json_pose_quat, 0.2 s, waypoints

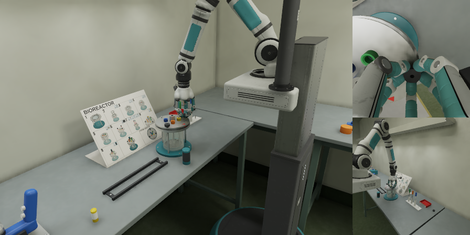R 423 145 181, 0 0 -100, -99 -15 0, 22, tips 0 -17 147, 18 -5 147, 12 16 147, -11 16 146, -17 -5 147. Base. Camera -311 1147 673, 57 -73 -38, -79 -61 -4
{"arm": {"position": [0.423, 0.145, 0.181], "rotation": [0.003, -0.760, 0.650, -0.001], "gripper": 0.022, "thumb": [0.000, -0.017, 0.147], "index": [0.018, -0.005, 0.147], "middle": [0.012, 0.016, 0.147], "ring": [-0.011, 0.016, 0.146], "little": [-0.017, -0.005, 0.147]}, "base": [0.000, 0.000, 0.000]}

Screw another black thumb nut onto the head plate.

{"arm": {"position": [0.423, 0.145, 0.179], "rotation": [0.002, -0.622, 0.783, -0.001], "gripper": 0.007, "thumb": [0.001, -0.006, 0.141], "index": [0.001, 0.000, 0.137], "middle": [-0.001, 0.001, 0.136], "ring": [0.000, 0.003, 0.137], "little": [-0.002, 0.000, 0.138]}}
